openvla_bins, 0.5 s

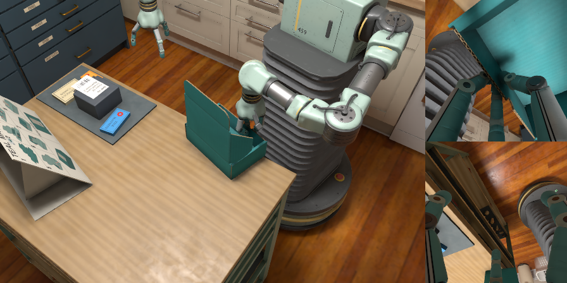R -221 -372 1490, 1 64 77, 100 3 -4, 139, tips 0 -78 147, 67 39 147, -67 39 147. L 120 -38 1301, 2 64 77, -76 51 -40, 0, tips 0 12 146, 5 -2 147, -6 -2 146. Base. Camera 1031, -1 -64 -77

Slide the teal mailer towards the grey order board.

128 128 128 128 128 128 251 128 128 128 128 128 128 128 128 128 133 131 125 128 123 123 75 128 124 125 124 131 122 132 130 122 128 128 128
